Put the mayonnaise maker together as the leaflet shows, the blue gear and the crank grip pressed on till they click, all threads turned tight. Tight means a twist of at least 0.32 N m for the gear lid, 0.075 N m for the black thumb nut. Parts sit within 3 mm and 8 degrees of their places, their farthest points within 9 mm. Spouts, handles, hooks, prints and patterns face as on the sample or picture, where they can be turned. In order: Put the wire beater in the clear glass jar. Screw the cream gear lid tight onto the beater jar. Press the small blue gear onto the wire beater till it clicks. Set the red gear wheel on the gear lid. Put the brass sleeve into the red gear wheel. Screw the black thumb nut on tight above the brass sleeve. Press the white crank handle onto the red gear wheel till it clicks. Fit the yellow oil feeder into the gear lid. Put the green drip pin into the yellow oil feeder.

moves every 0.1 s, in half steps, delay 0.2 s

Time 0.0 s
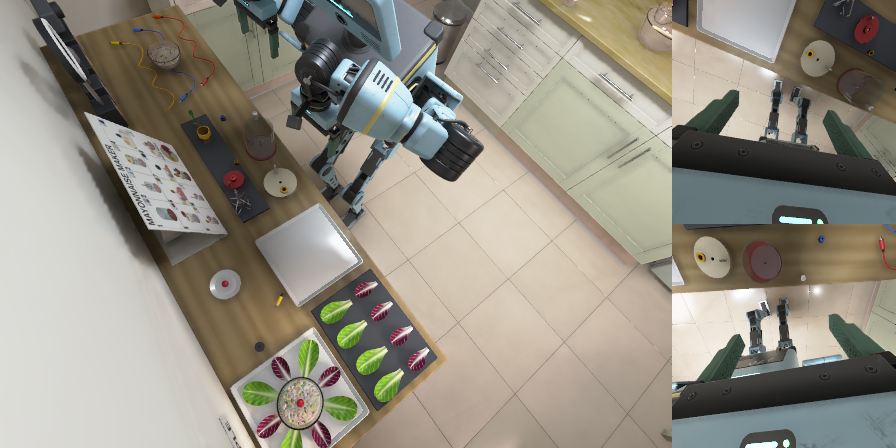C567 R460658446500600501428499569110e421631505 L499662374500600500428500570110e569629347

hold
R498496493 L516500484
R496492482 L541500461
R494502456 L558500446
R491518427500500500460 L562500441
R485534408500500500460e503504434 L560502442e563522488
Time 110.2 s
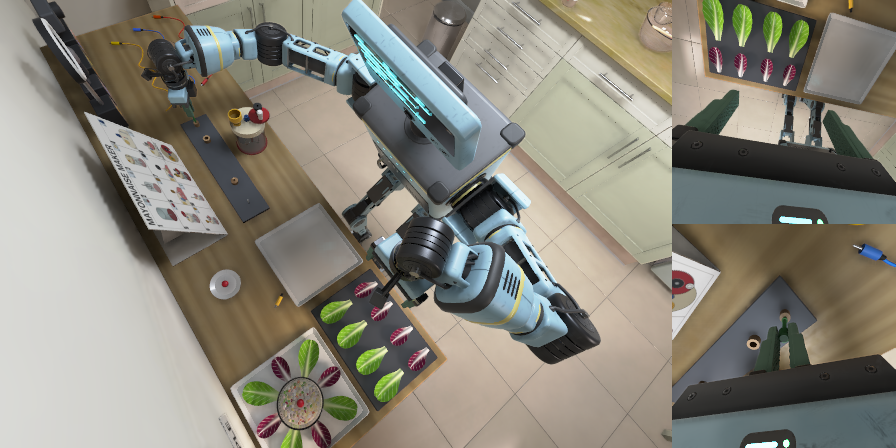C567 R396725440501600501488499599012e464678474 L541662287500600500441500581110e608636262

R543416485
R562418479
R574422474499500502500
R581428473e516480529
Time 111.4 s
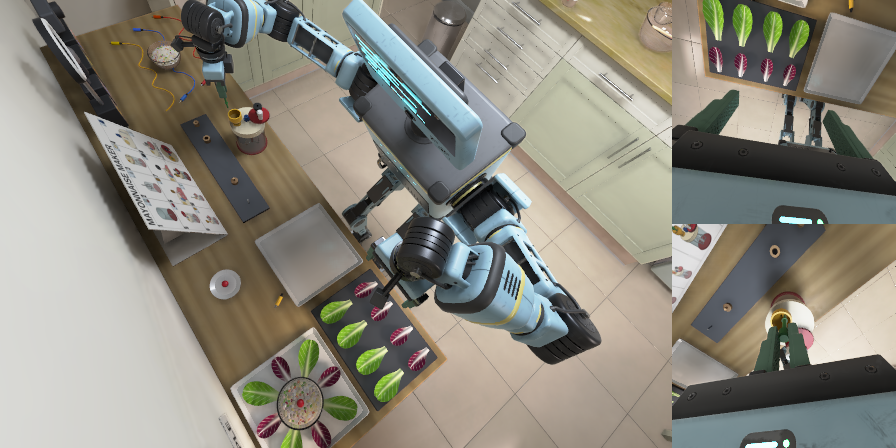C567 R433686427498600501489498599012e471664485 L541662287500600500441500581110e608636262

hold
hold
hold
hold
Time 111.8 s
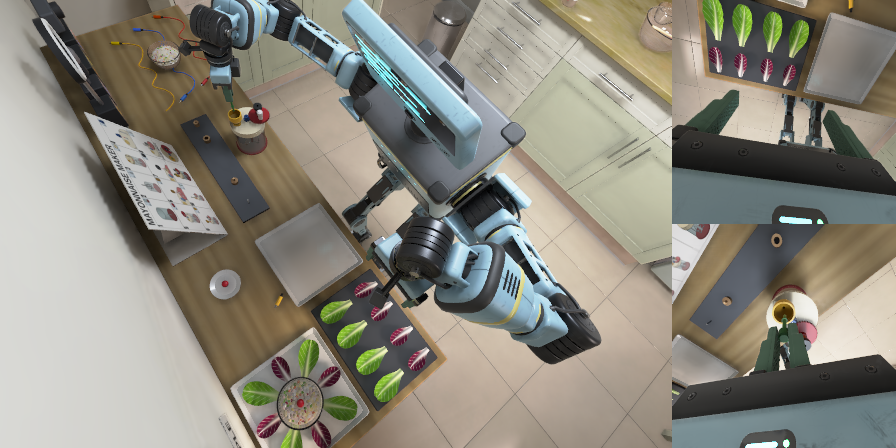C567 R437688425499600501489499599012e472665486 L541662287500600500441500581110e608636262

R501514498498500499500
R503530499
R502542501498498499500
R500548500
R498546499
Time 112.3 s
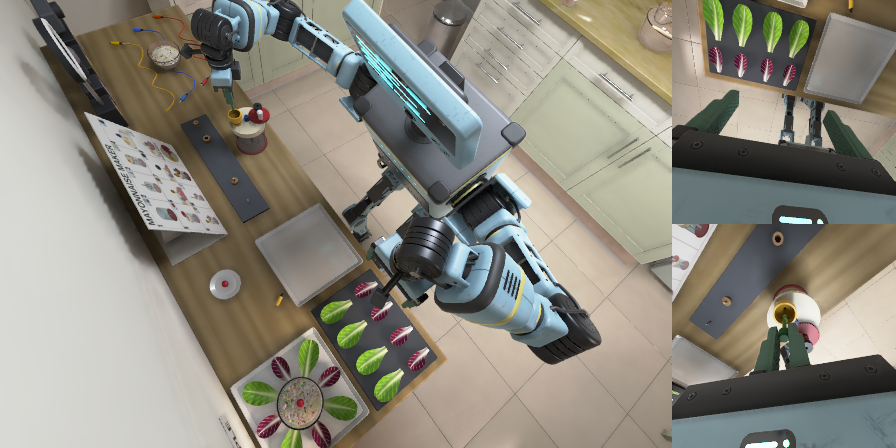C567 R438691425499600500489500599012e472666487 L541662287500600500441500581110e608636262

R498542499
R500530500
R500518500
R500510500
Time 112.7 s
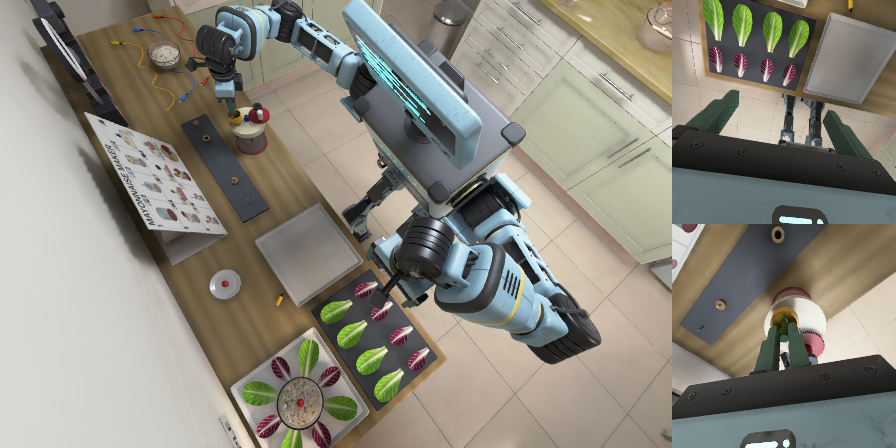C567 R438701425499600499488501599012e474669489 L541662287500600500441500581110e608636262

hold
hold
R500502500500500500515
hold
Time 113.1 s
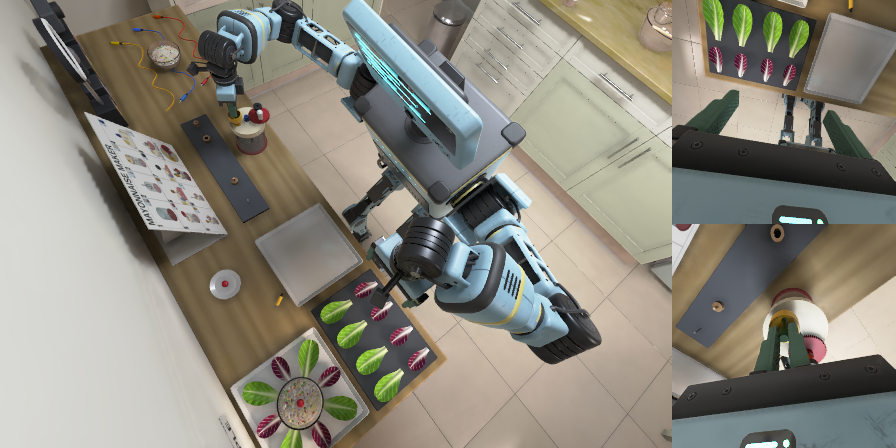C567 R438703425499600499488501599012e474670490 L541662287500600500441500581110e608636262

hold
hold
R500486500
R500464500
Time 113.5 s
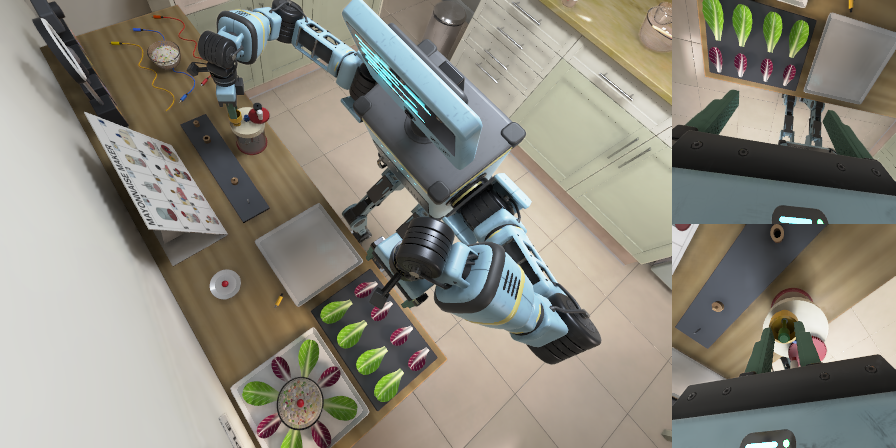C567 R438703425499600499488501599027e474670490 L541662287500600500441500581110e608636262

R503456499500508500500
R504466499500522500500
R508476501500534500500
R512482502500538500500
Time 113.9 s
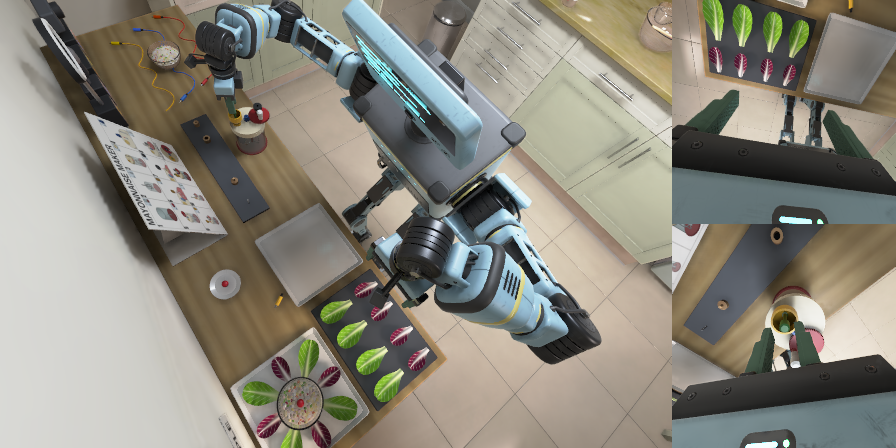C567 R438696425499600499493501600027e473668489 L541662287500600500441500581110e608636262

R518486502500538500503
R520490503501536498500
R522494503501536498500
R524498504500538500500
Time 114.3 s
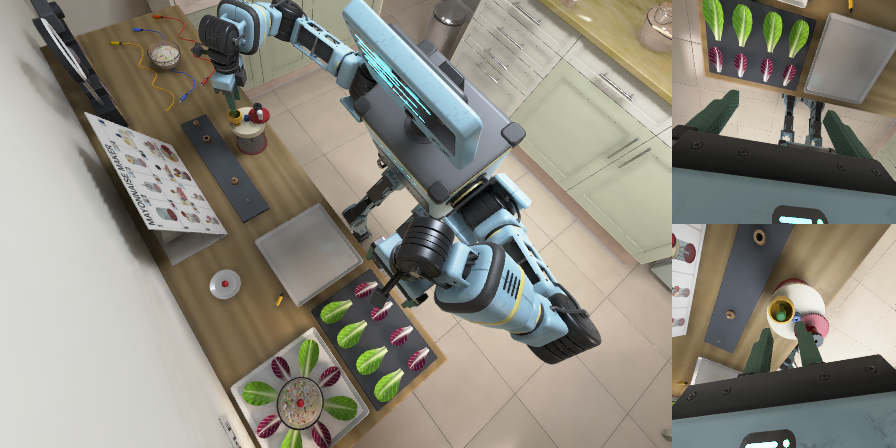C567 R441693425498600500521501598030e474668489 L541662287500600500441500581110e608636262

R524500504500538500500
R525502502501538498500
R525504502501538498500
R523506501500536500500e511496510
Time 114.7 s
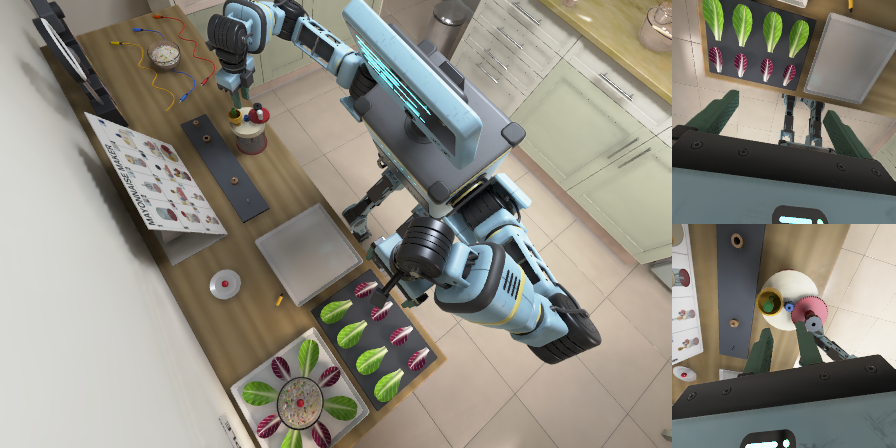C567 R446692426499600500545500590030e475668490 L541662287500600500441500581110e608636262

R522508503500536500500
R522508503501538498500
R523510501501538498500
R521512501500538500500
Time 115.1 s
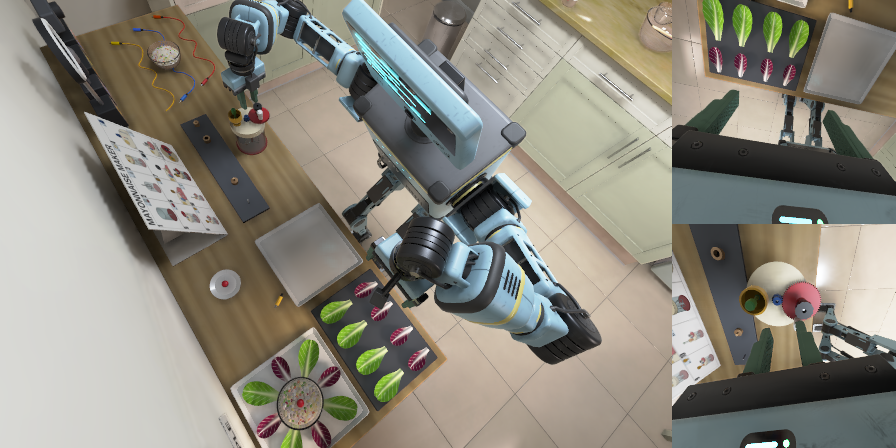C567 R451694426499600501570500571030e477668492 L541662287500600500441500581110e608636262

R518514502500536500500
R516516503499536497500
R512516502499530497500
R506512500500522500500
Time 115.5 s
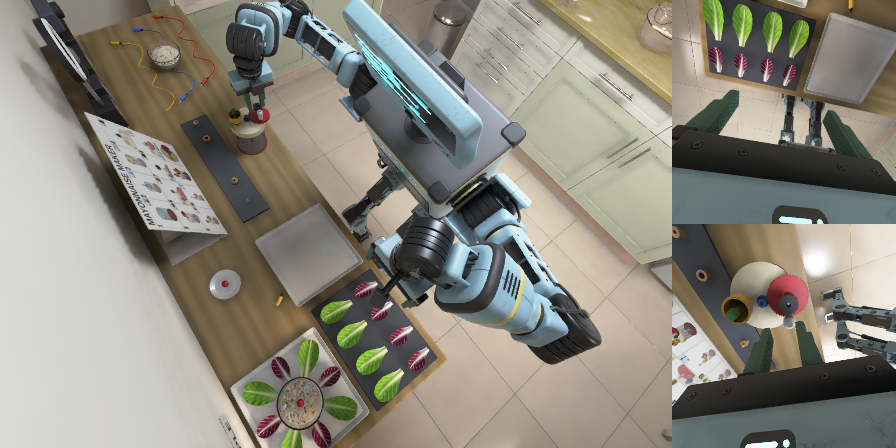C567 R456697427500600501587500548030e478669494 L541662287500600500441500581110e608636262

R503506499500512500500
hold
hold
R501510503
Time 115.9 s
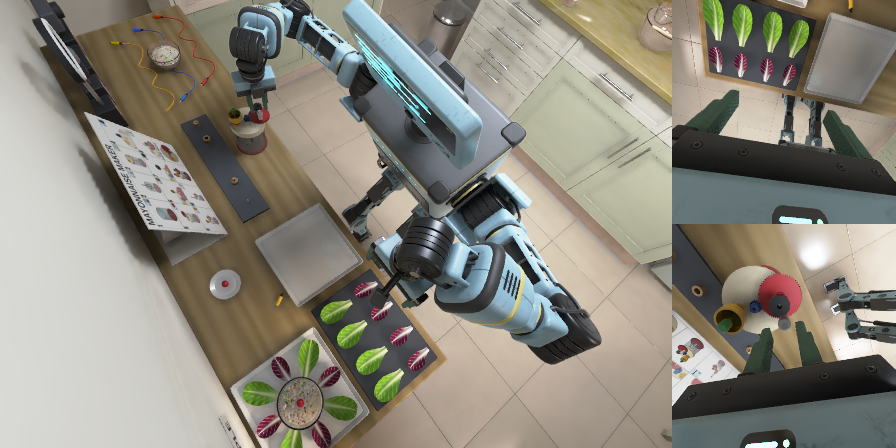C567 R457699427500600501594499535030e479670495 L541662287500600500441500581110e608636262

R501518503
R502522501
R500522500
R500518500
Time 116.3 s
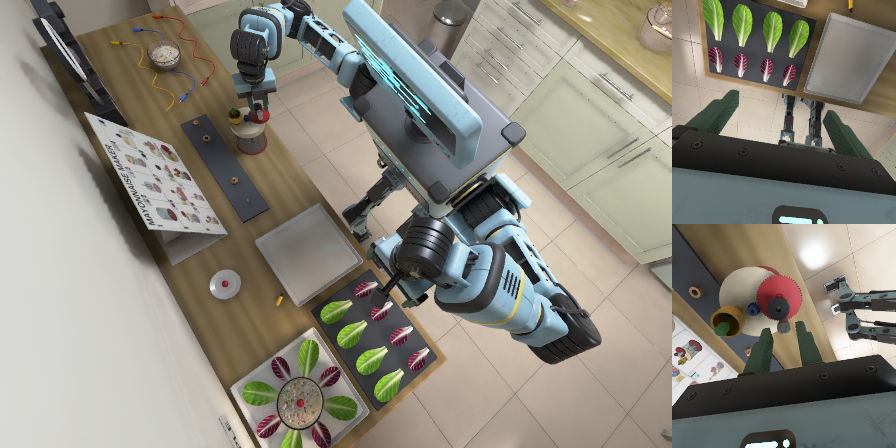C567 R457701427500600501593499536030e480670496 L541662287500600500441500581110e608636262

R500512500
R500506500
hold
hold
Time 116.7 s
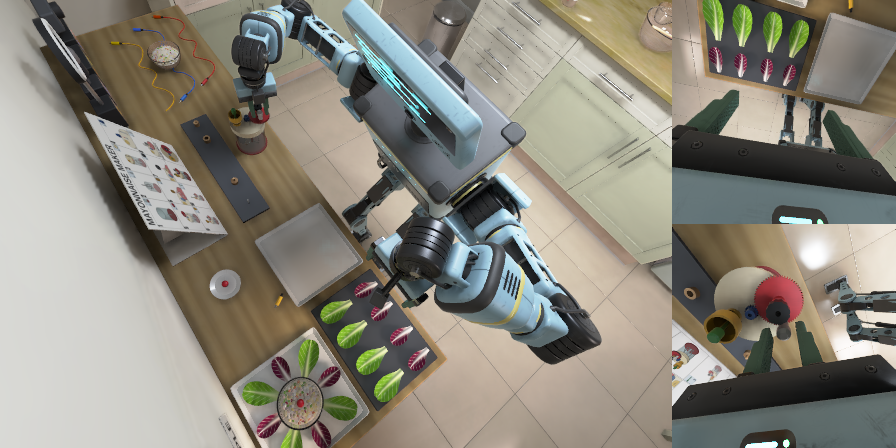C567 R458705427501600501593499536030e480671497 L541662287500600500441500581110e608636262

R500500500500500500470
hold
hold
hold
hold
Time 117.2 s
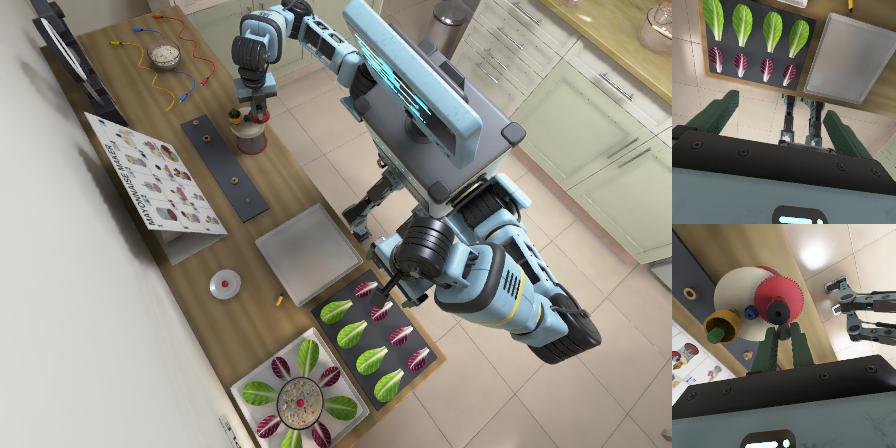C567 R458705427501600501593499536017e480671497 L541662287500600500441500581110e608636262

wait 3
R502500501500490500500
R504500501500480500500
R504500501500486500500
hold
hold
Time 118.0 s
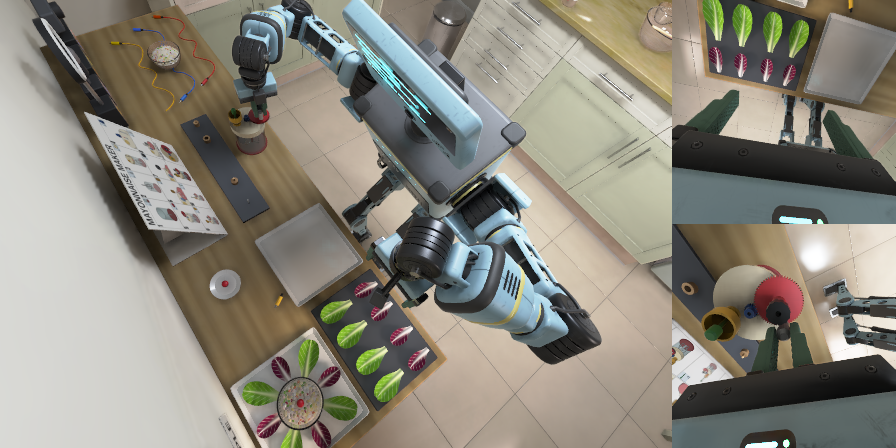C567 R458705427501600501591499542017e481671497 L541662287500600500441500581110e608636262

R500500500500500500515
hold
hold
hold
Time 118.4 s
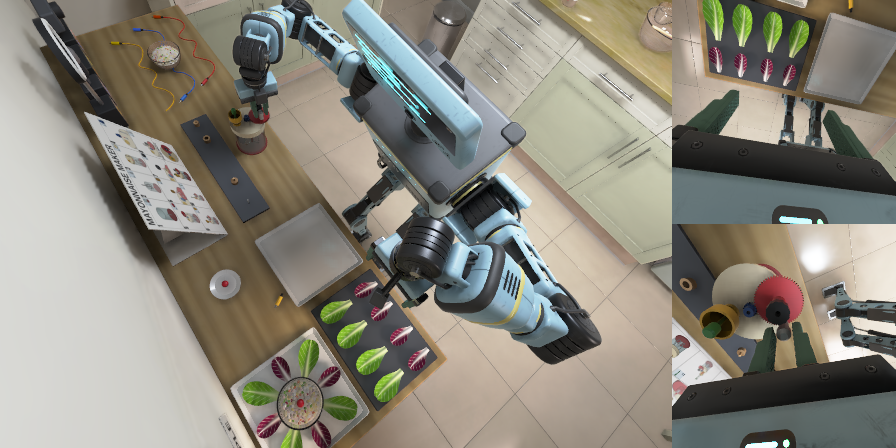C567 R458705427501600501590499544022e481671497 L541662287500600500441500581110e608636262

R500496500
R500476500
R500454500
R500434500
R500426500500498500538
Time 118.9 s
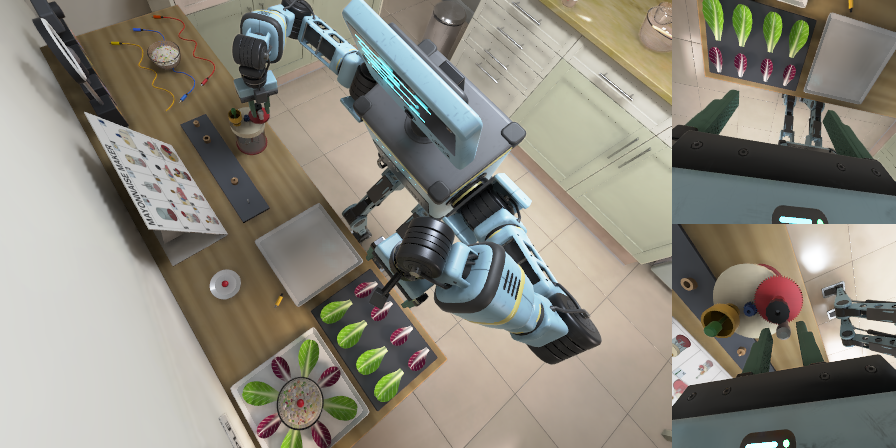C567 R458703427501600501590499544032e480671497 L541662287500600500441500581110e608636262

R501440498
R501462498e495478490 Le502500501
R500482500
R499492502
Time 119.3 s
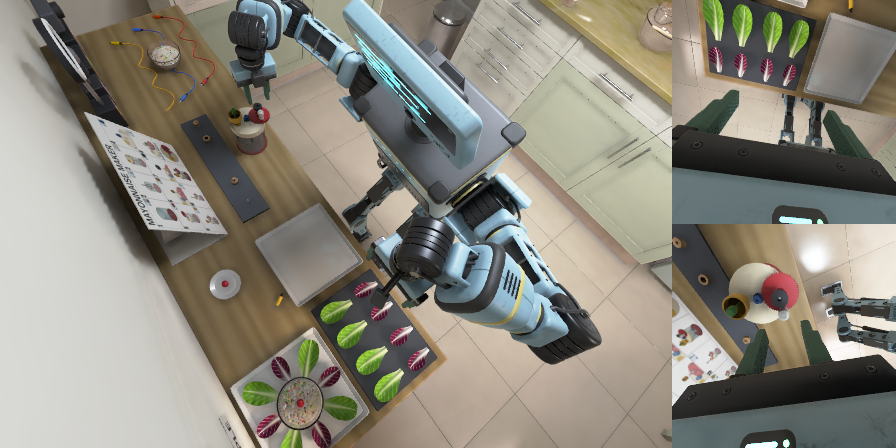C567 R458690427500600500589500545043e477667493 L541662287500600500441500581110e608636262

hold
hold
hold
hold
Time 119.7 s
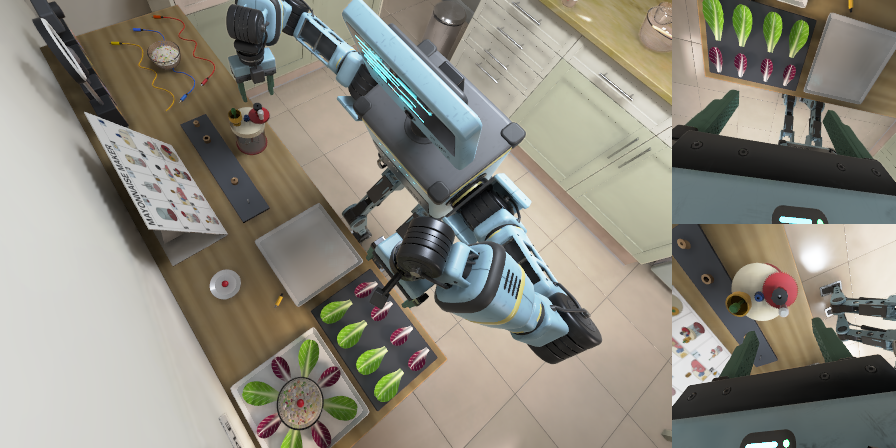C567 R458686427500600501589499545070e477665493 L541662287500600500441500581110e608636262

hold
hold
hold
hold
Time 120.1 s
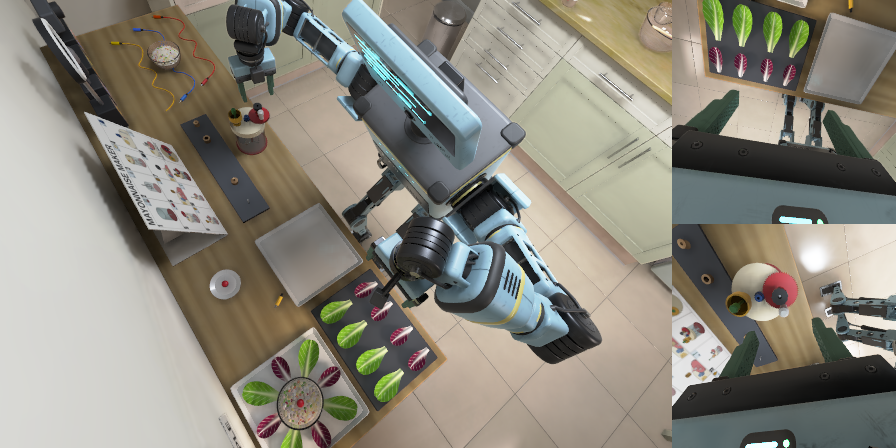C567 R458686427500600501589499545070e477665493 L541662287500600500441500581110e608636262

hold
hold
hold
hold
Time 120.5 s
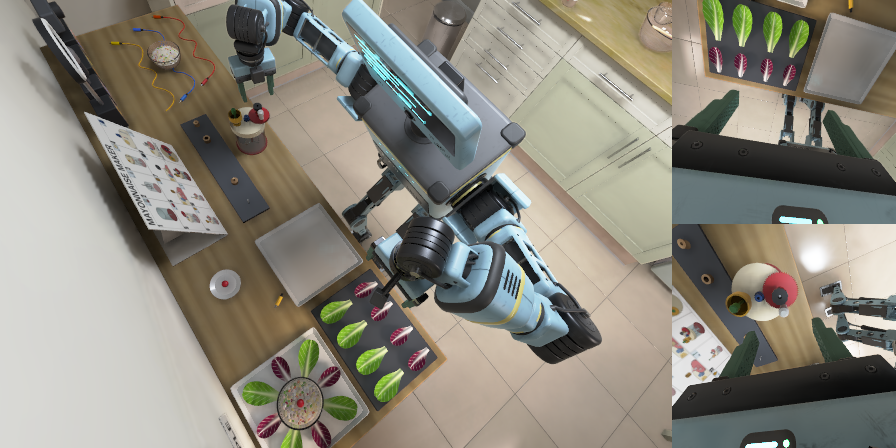C567 R458686427500600501589499545070e477665493 L541662287500600500441500581110e608636262

done
